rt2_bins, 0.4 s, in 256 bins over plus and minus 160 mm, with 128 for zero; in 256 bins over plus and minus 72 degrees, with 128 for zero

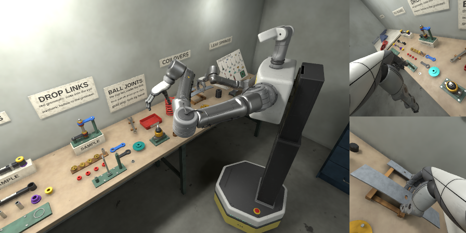R 609 -338 109, 0 0 -100, 91 -41 0, 39, tips 14 23 134, 25 77 135, 7 78 136, -11 46 61. L 589 343 368, 0 0 -100, -67 -74 0, 104, tips 9 10 133, 25 -112 135, 6 -113 135, -11 -113 131. Base. Camera 27 1125 987, 41 -69 -60, -88 -48 -5

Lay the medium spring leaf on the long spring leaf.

0 82 69 134 128 128 128 196 128 128 128 128 128 128 128 128 128 128 128 128 128 128 128 128 128 128 0 128 128 128 128 128 128 128 128 128 128 128 128 128 128 128
